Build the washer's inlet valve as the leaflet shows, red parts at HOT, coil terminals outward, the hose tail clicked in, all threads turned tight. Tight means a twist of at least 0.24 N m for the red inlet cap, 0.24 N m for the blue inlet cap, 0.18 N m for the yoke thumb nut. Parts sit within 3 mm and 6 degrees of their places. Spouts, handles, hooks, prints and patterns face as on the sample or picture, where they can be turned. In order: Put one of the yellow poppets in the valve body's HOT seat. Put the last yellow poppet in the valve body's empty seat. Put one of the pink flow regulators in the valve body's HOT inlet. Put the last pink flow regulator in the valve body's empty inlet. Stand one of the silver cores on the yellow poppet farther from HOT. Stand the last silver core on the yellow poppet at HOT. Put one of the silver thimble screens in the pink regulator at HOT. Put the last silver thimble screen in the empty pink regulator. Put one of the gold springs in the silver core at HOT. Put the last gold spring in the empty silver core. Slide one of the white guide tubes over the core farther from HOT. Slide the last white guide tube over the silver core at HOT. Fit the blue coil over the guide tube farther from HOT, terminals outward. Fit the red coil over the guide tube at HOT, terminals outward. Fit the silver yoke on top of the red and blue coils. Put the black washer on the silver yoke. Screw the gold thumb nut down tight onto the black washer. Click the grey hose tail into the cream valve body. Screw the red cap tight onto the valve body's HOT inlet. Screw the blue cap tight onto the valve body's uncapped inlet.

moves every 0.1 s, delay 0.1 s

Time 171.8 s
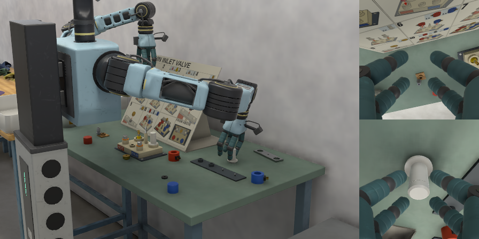C516 R539637639479597512451500413024t519479631i519519631m481520631r481481631e526574561 L467580732500600500535500406024t519520631i519480631m481481631r481519631e395548747

R500500499t500504500i500494500m500495500r500506500
Rt500504500r500506500
Rt500499500i500499500m500495500r500506500
Rt500499500m500495500r500506500
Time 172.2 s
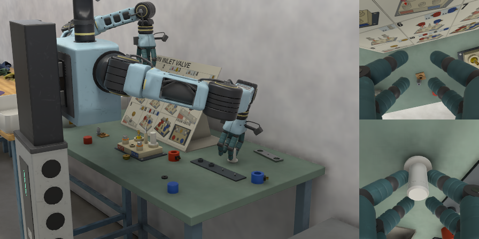C516 R540637639479597512451500413017t519482631i519516632m481515631r481487631e526574561 L467580732500600500535500406024t519520631i519480631m481481631r481519631e395548747

Rr500506500
Rm500495500r500506500
Rm500495500r500505500
Rm500495500
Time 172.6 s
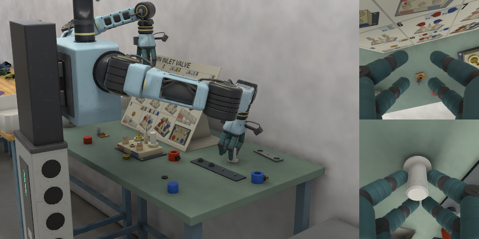C516 R540637639479597512451500413019t519481631i519516632m481510631r481493631e526574561 L467580732500600500535500406024t519520631i519480631m481481631r481519631e395548747

Rm500495500
Rt500503499i500495498m500497498r500504498
R499498499t500506498i500490496m500493496r500509495
R499495499t500509497i500485494m500488493r500514492
R499490499
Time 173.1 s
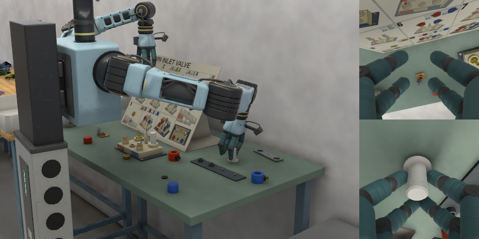C516 R540637639479597512451500413017t519482631i519515631m481508631r481495631e526574561 L467580732500600500535500406024t519520631i519480631m481481631r481519631e395548747

R499485500e502492501
R499482500
R499482500
R499485499
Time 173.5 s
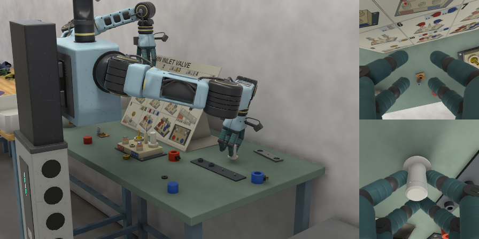C516 R540634639479597512451500413015t519482631i519514631m481507630r481496630e527572560 L467581732500600500535500406024t519520631i519480631m481481631r481519631e395548747

R500489499
R500493499
hold
hold
